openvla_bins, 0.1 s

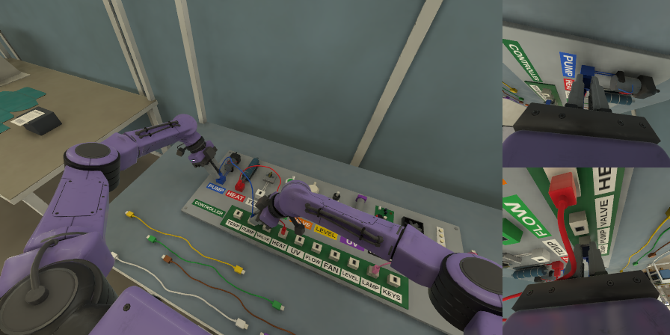R 16 164 726, -46 42 78, -44 66 -61, 15. L -129 23 856, 46 74 49, 43 -67 61, 15. Base. Camera 693, 0 -68 -73

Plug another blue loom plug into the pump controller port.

128 126 126 128 128 128 0 128 126 126 128 128 128 0 128 128 128
